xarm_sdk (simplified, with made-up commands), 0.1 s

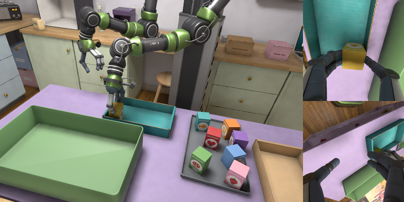R 477 -331 148, 19 42 -89, -4 91 42, 65, tips 0 -42 141, 12 40 142, -12 40 142. L 597 -111 83, 0 0 -100, 97 25 0, 45, tips 0 31 145, 12 -31 146, -12 -31 147. Base. Camera 1125 312 577, -74 -36 -57, -47 88 6
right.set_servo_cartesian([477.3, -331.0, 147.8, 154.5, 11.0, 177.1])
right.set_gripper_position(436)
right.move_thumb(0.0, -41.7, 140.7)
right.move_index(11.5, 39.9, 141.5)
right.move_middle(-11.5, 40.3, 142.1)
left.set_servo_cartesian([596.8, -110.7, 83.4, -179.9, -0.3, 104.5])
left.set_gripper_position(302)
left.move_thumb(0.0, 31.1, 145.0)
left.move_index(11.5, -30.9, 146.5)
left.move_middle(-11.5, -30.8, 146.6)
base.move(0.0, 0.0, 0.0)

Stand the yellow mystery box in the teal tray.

right.set_servo_cartesian([477.2, -331.1, 147.7, 154.6, 11.1, 177.1])
right.set_gripper_position(435)
right.move_thumb(0.0, -42.0, 141.3)
right.move_index(11.5, 40.3, 141.5)
right.move_middle(-11.5, 40.6, 142.1)
left.set_servo_cartesian([596.8, -110.7, 67.1, -180.0, -0.2, 104.5])
left.set_gripper_position(202)
left.move_thumb(0.0, 22.8, 142.8)
left.move_index(11.5, -23.4, 144.9)
left.move_middle(-11.5, -23.3, 145.4)
base.move(0.0, -0.1, 0.0)
